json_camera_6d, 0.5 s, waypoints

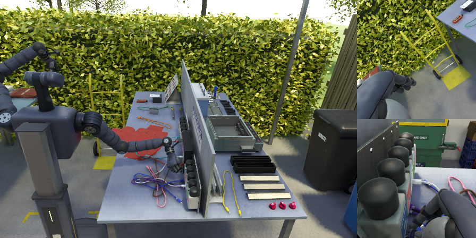R 19 350 1555, 54 79 28, -17 43 -89, 0, tips 15 40 124, 17 51 125, 7 44 68, -10 40 61, -21 40 55. L -886 -325 1660, -4 89 45, 6 45 -89, 96, tips 15 12 123, 21 -106 124, 4 -106 125, -13 -107 122, -28 -104 102. Base. Camera 1081, 4 -89 -45
{"right": {"position": [0.019, 0.350, 1.555], "rotation": [0.824, -0.429, -0.370, -0.173, 0.431, -0.885], "gripper": 0.000, "thumb": [0.015, 0.040, 0.124], "index": [0.017, 0.051, 0.125], "middle": [0.007, 0.044, 0.068], "ring": [-0.010, 0.040, 0.061], "little": [-0.021, 0.040, 0.055]}, "left": {"position": [-0.886, -0.325, 1.660], "rotation": [0.998, 0.009, 0.068, 0.056, 0.451, -0.891], "gripper": 0.096, "thumb": [0.015, 0.012, 0.123], "index": [0.021, -0.106, 0.124], "middle": [0.004, -0.106, 0.125], "ring": [-0.013, -0.107, 0.122], "little": [-0.028, -0.104, 0.102]}, "base": [0.000, 0.000, 0.000]}

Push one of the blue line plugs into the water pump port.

{"right": {"position": [0.029, 0.347, 1.560], "rotation": [0.820, -0.419, -0.391, -0.202, 0.428, -0.881], "gripper": 0.000, "thumb": [0.017, 0.063, 0.114], "index": [0.021, 0.030, 0.114], "middle": [0.007, 0.044, 0.068], "ring": [-0.011, 0.042, 0.060], "little": [-0.021, 0.040, 0.055]}, "left": {"position": [-0.886, -0.325, 1.660], "rotation": [0.998, 0.009, 0.068, 0.056, 0.451, -0.891], "gripper": 0.096, "thumb": [0.015, 0.012, 0.123], "index": [0.021, -0.106, 0.124], "middle": [0.004, -0.106, 0.125], "ring": [-0.013, -0.107, 0.122], "little": [-0.028, -0.104, 0.102]}, "base": [0.000, 0.000, 0.000]}
